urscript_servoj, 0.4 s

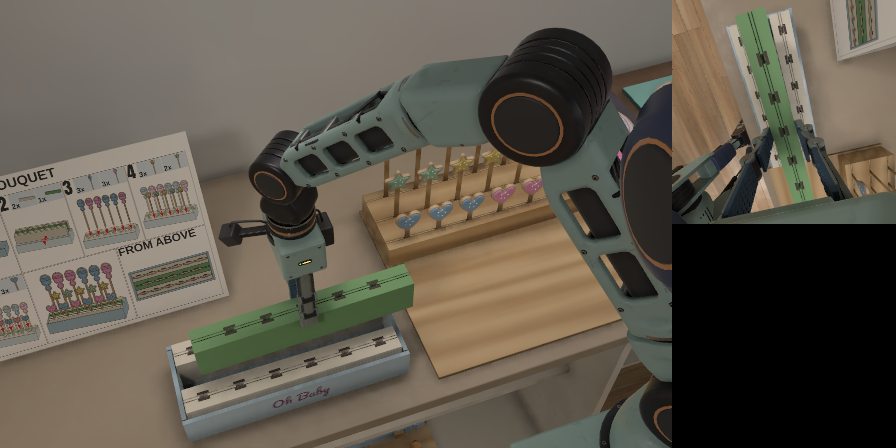R joints -36 34 5 99 -5 48 -47, 421 326 176, 0 -1 -100, 100 2 0, 39. Torso joints 434. Base. Camera -210 452 1095, 62 -18 -76, -32 -95 -3
servoj([-0.6284, 0.5952, 0.0946, 1.7221, -0.0847, 0.8306, -0.8278])
rq_move(182)
set_torso([0.434])
set_base([0.000, 0.000, 0.0000])

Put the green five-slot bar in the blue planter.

servoj([-0.6851, 0.6702, 0.0934, 1.6494, -0.0960, 0.8201, -0.7557])
rq_move(199)
